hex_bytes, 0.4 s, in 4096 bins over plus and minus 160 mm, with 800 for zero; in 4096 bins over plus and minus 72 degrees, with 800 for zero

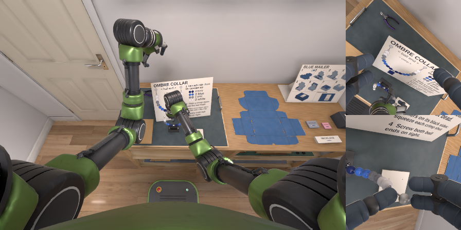R 69 786 441, 54 81 21, 76 -58 29, 13, tips 0 -15 129, 12 14 130, -12 15 131. L -89 441 565, -7 91 41, 82 -18 55, 72, tips 0 45 145, 12 -43 147, -12 -44 146. Base. Camera 1769, 0 87 50, 100 0 0

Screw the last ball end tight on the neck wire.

8187CA7D2802B143BAE638008008008008008008008008007FC8037FE8008008006E7800800800800800800800800800800800800
